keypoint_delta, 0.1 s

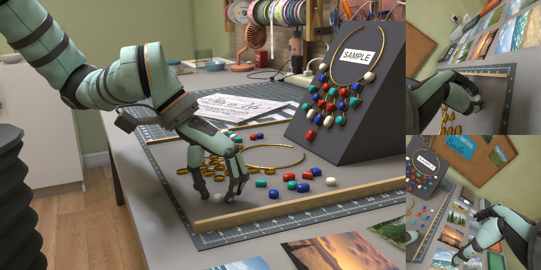R 23 -39 450, 0 100 0, 100 0 -10, 81, tips 13 -10 103, 18 89 104, 3 90 105. L 1 260 540, 0 100 0, -95 0 30, 22, tips 13 -22 104, 18 -57 105, 3 -57 105. Camera 286, -2 30 95, 100 7 0

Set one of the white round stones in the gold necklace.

R500500500 L500503500496499502504499499t500500500i500500500m500500500
